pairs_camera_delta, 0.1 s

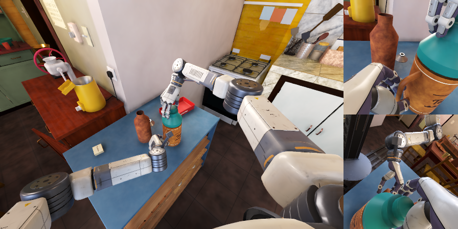R -1 -16 705, -2 74 68, -57 55 -61, 73, tips 15 3 124, 24 91 126, 6 91 126, -10 40 66, -21 39 60. L -36 145 739, 46 15 87, 76 44 -48, 17, tips 15 -31 124, 21 -63 125, 4 -63 125, -12 -64 122, -28 -66 110. Base. Head -21 43. Camera 1471, 0 -73 -68

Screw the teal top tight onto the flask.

R: position x=+2 y=-1 z=-1 rotation rx=+0.0 ry=-1.8 rz=-2.6 grip=-1 thumb thumb_x=+0 thumb_y=+0 thumb_z=+0 index index_x=+0 index_y=+0 index_z=+0 middle middle_x=+0 middle_y=+0 middle_z=+0 ring ring_x=+0 ring_y=+0 ring_z=+0 little little_x=+0 little_y=+0 little_z=+0 | L: position x=+0 y=+0 z=+0 grip=+1 thumb thumb_x=+0 thumb_y=+0 thumb_z=+0 index index_x=+0 index_y=-1 index_z=+0 middle middle_x=+0 middle_y=+0 middle_z=+0 ring ring_x=+0 ring_y=+0 ring_z=+0 little little_x=+0 little_y=+0 little_z=+0 | base forward=+0 left=+0 turn_left=+0.0 | head pan=+0.1 tilt=+0.0
